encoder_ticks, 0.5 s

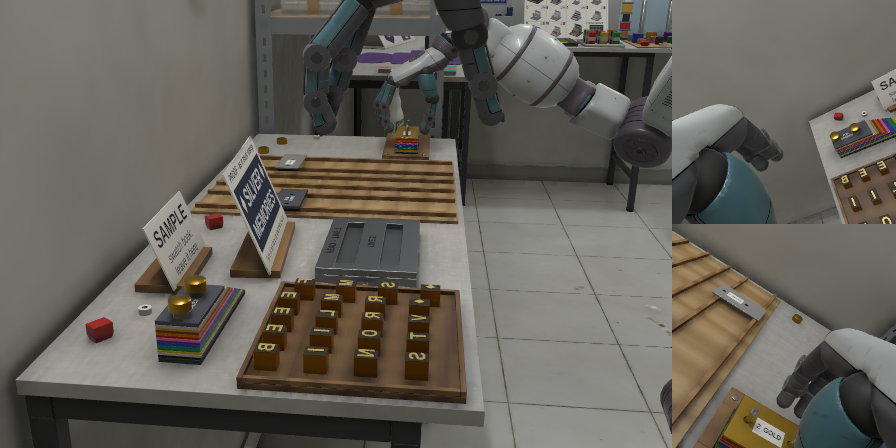R joints 31 39 20 112 46 -85 0, 635 -513 66, 3 4 -100, 100 3 3, 56, tips 21 20 154, 30 96 155, 5 96 155. L joints 61 95 -24 127 72 -70 50, 580 468 291, 0 0 -100, -98 -20 0, 119, tips 22 14 152, 30 -130 154, 6 -130 154. Torso joints 441. Base. Camera 545 1114 415, 14 -93 -34, -99 -15 0
2401,2493,2270,3325,2574,1083,2043,56,21,20,154,30,96,155,5,96,155,2738,3131,1779,3492,2871,1247,2616,119,22,14,152,30,-130,154,6,-130,154,441,0,0,2048

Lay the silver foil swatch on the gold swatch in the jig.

2527,2504,2187,3308,2554,1026,2096,51,21,22,154,30,94,155,6,95,155,2738,3129,1780,3491,2871,1246,2615,119,22,14,152,30,-130,154,6,-130,154,441,0,0,2048
